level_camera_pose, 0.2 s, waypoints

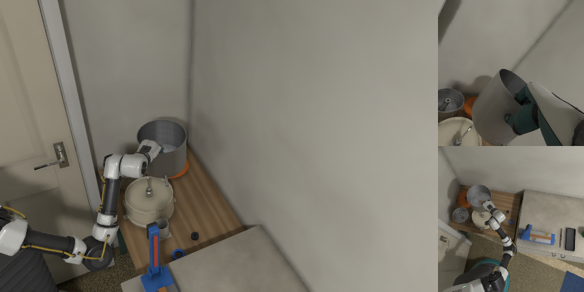R -193 988 1017, 9 89 44, 16 -45 88, 0, tips 15 36 123, 20 50 124, 5 48 123, -13 48 121, -27 57 108. Base. Camera 1390, 5 67 74, 100 -8 0
R452747504509589544516455588000t500500500i500500500m500500500r500500500l500500500 B500500500

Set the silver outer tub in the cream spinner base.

R448749500505589546508454588000t502536480i499481491m500495497r501496497l500499500 B501500500
